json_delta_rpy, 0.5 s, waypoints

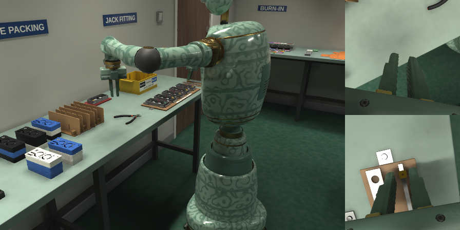R 487 -529 35, 27 -1 -96, -4 -100 0, 20. L 442 410 193, 1 0 -100, -72 -70 -1, 13. Base. Camera -357 1397 607, 42 -82 -38, -89 -46 0

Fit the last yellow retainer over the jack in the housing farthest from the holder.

{"right": {"position": {"x": 0.7, "y": 0.0, "z": -10.3}, "rotation": {"roll": -0.9, "pitch": -0.4, "yaw": 0.0}}, "left": {"position": {"x": -0.1, "y": 0.3, "z": 0.4}}, "base": {"forward": 0.1, "left": 0.4, "turn_left": 0.0}}
